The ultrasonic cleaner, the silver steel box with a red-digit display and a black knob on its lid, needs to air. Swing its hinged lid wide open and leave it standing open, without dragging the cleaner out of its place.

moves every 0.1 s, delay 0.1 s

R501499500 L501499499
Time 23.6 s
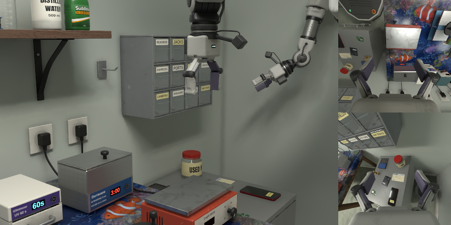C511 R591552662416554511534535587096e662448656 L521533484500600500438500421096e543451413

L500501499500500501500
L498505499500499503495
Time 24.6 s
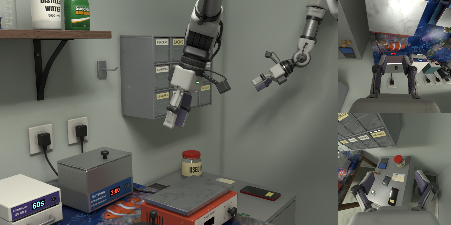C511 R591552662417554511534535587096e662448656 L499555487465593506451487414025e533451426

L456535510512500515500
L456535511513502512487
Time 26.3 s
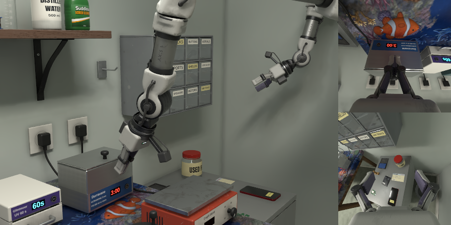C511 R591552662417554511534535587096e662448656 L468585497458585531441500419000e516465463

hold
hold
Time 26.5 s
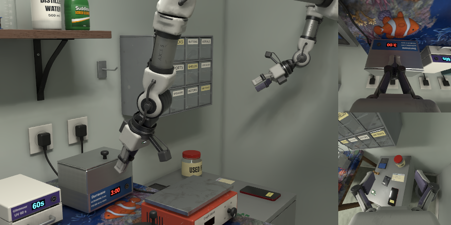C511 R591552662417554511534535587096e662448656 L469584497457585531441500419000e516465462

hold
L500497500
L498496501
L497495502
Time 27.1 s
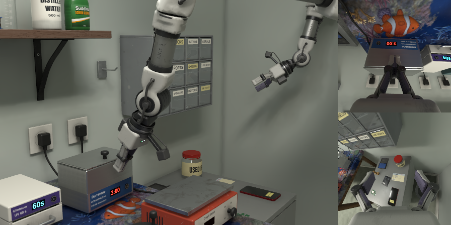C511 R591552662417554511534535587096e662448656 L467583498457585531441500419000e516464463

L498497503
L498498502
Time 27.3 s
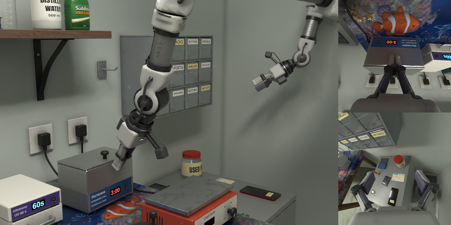C511 R591552662417554511534535587096e662448656 L466583498458585531441500419000e516464464

L498497502
L498498502
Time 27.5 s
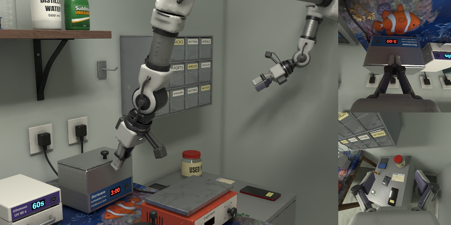C511 R591552662417554511534535587096e662448656 L466583499458585531441500419000e516464464

L499498502
L499498502
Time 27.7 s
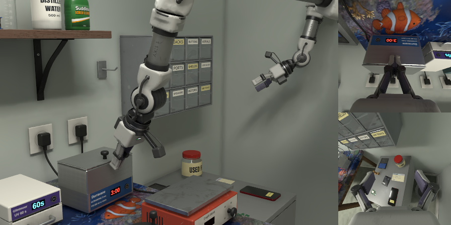C511 R591552662417554511534535587096e662448656 L465582499458585531441500419000e516464465

L499498502
L502498500
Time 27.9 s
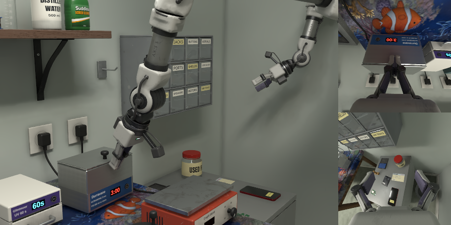C511 R591552662417554511534535587096e662448656 L465582500458585531441500419000e516464466

hold
L502499499
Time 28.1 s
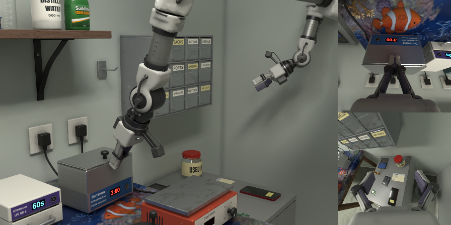C511 R591552662416554511534535587096e662448656 L465582500458585531441500419000e516464466

hold
hold
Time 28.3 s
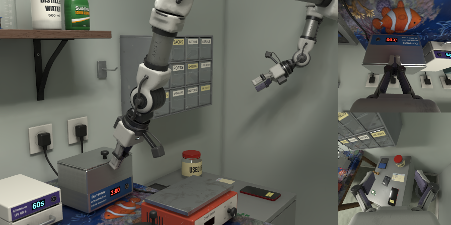C511 R591552662417554511534535587096e662448656 L465582500458585531441500419000e516464465

hold
L501496500
L500493501
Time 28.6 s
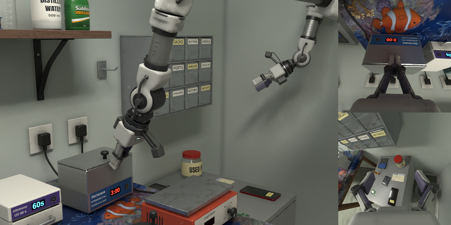C511 R591552662417554511534535587096e662448656 L465582500458585531441500419000e516464465

L500490501501500501500
L500487501502500502500
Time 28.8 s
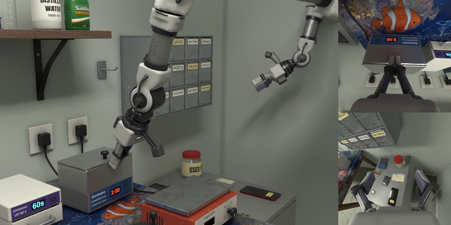C511 R591552662417554511534535587096e662448656 L464581500458585531441500419000e516463465

L499483502504499505500
L497479504505498508500
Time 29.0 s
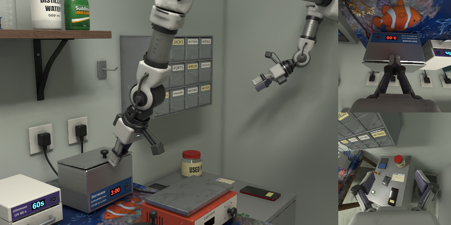C511 R591552662416554511534535587096e662448656 L464580500457585532441500419000e516462463

L494472506506497510500
L489465510507495511500
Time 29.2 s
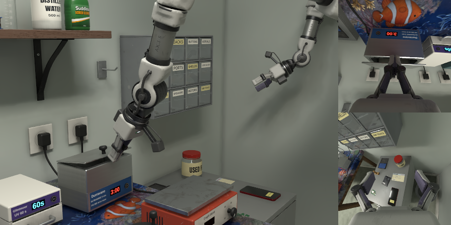C511 R591552662416554511534535587096e662448656 L464575500452580534442500418000e518460460

L482462516507493511500
L476464520507492511500
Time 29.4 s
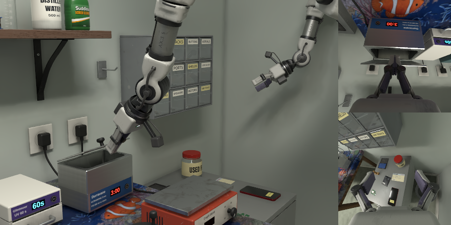C511 R591552662417554511534535587096e662448656 L462570502446576536444500417000e518458459

L470469525506492511500
L467476527506493510500
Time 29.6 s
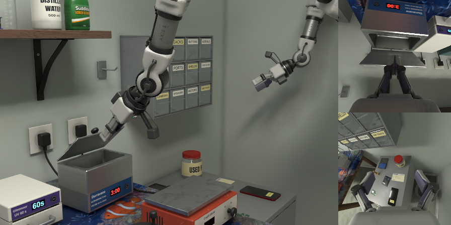C511 R591552662417554511534535587096e662448656 L455561507437569536450500413000e518454464

L467485526505494509500
L471492523504495508500
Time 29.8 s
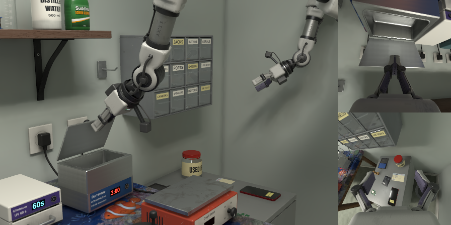C511 R591552662417554511534535587096e662448656 L448557512431564535454500411000e518455472

L478497517503496507500
L486499511503497505500
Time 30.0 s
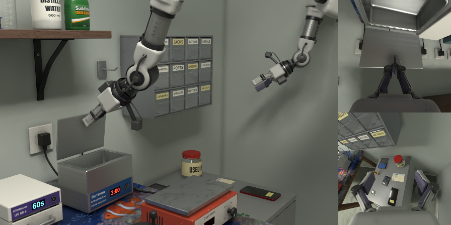C511 R591552662417554511534535587096e662448656 L444556516428560535456500410000e518456476

L494500505
hold
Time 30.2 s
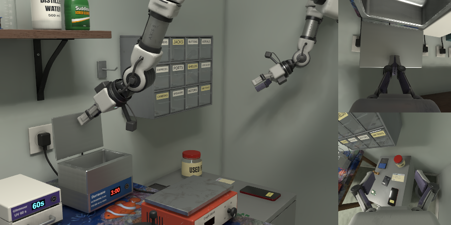C511 R591552662417554511534535587096e662448656 L440556519425556534459500409000e517458480

hold
hold
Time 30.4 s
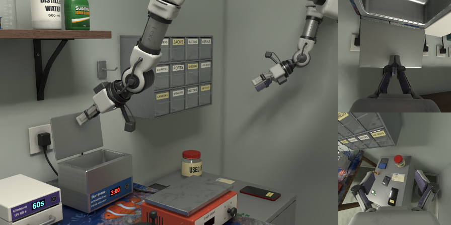C511 R591552662417554511534535587096e662448656 L440557519425556534459501409000e517458481

L501499500
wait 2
L501500499
hold
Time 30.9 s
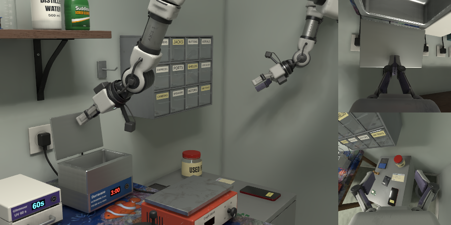C511 R591552662417554511534535587096e662448656 L440557519425556534459500409000e517458481

hold
hold
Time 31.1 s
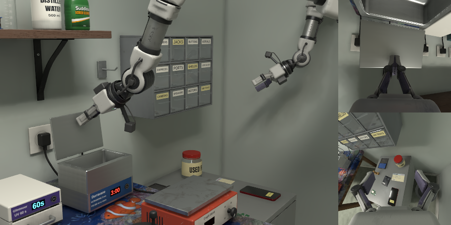C511 R591552662417554511534535587096e662448656 L440557519425556534459501409000e517459481

L505498497499500500500
L511498494499501498524
L522498489498501496500
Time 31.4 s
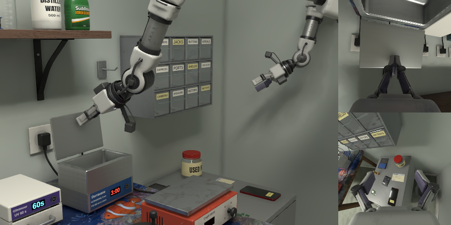C511 R591552662417554511534535587096e662448656 L440557519425557534459500409000e517457479

L531498484497501493540
L540498478495501491540
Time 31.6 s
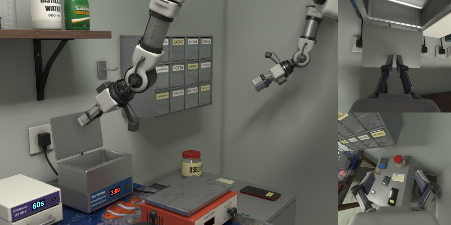C511 R591552662416554511534535587096e662448656 L445557516427560534458500409031e518454475

L545498475495502490540
L545498477495502490540
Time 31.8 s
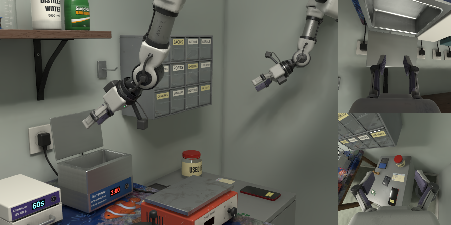C511 R591552662416554511534535587096e662448656 L451556513430564532458500409055e519452471

L539498481496502492518
L528499486497502494500
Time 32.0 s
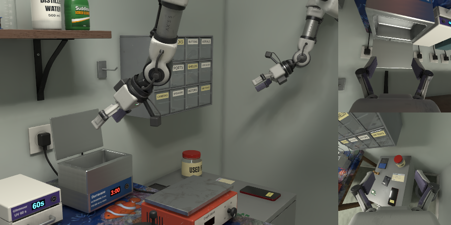C511 R591552662416554511534535587096e662448657 L460556509435569531456500410093e520449462

L518499491498501496500
L509499495
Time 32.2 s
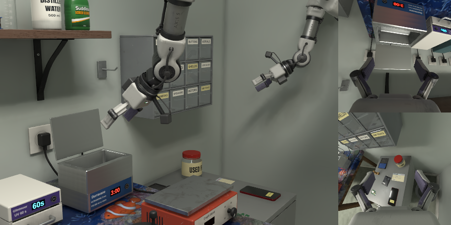C511 R591552662416554511534535587096e662448656 L466556505438573531455500411096e522448455

L504499498499500498500
hold
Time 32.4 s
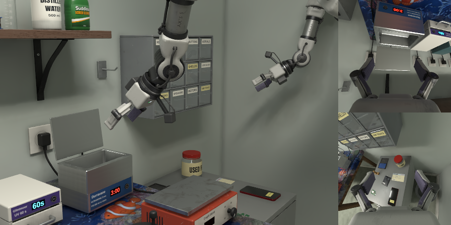C511 R591552662417554511534535587096e662448656 L468556504439574530455499411096e522448454

L501499500500500500500
hold
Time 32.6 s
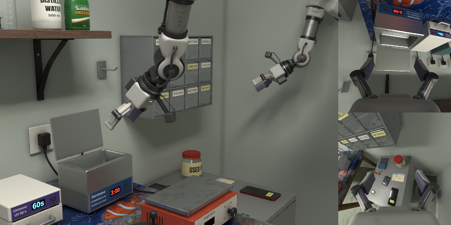C511 R591552662417554511534535587096e662448656 L468556505440574530455500411096e522448454

hold
hold
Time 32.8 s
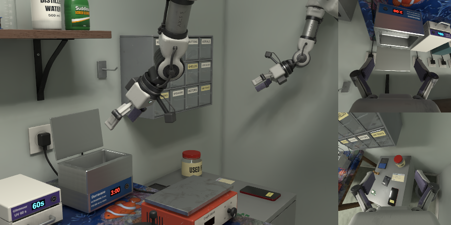C511 R591552662417554511534535587096e662448656 L468556505440574530455500411096e522448454

hold
hold
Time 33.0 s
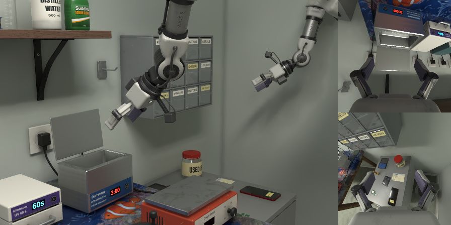C511 R591552662417554511534535587096e662448656 L468556505440574530455500411096e522448454

hold
hold
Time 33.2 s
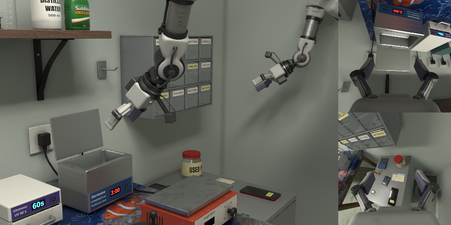C511 R591552662417554511534535587096e662448656 L468556505440574530455500411096e522448454

hold
hold
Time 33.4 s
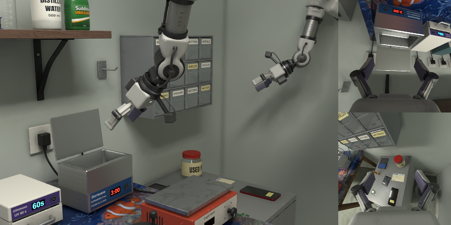C511 R591552662417554511534535587096e662448656 L468556505440574530455500411096e522448454

hold
hold
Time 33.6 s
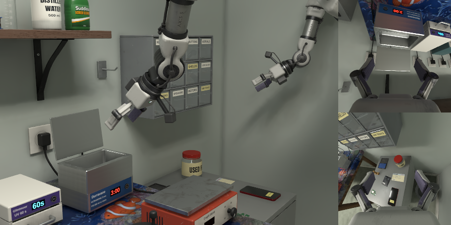C511 R591552662417554511534535587096e662448656 L468556505440574530455500411096e522448454

done
